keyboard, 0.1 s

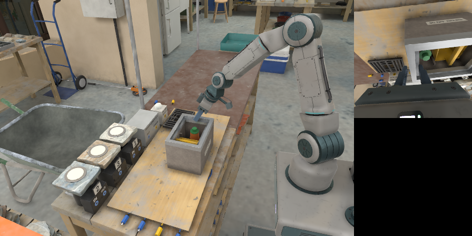R 57 696 1012, -46 88 13, -35 -5 -94, 30. Base. Camera 867, -3 57 82, 100 6 0

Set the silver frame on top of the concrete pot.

> a2 r7 w5
